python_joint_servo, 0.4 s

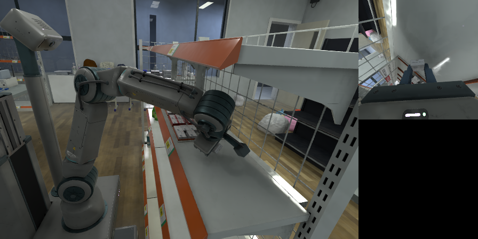R joints -1 12 -41 88 49 93 13, 512 -119 1000, 32 59 -74, -71 -36 -60, 30. Torso joints 257. Base. Camera 290 -560 1280, 22 90 -38, 98 -21 5
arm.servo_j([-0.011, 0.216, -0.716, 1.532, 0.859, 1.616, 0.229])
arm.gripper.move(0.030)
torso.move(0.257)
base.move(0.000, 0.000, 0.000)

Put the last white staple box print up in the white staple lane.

arm.servo_j([0.044, 0.220, -0.600, 1.501, 0.821, 1.697, -0.546])
arm.gripper.move(0.020)
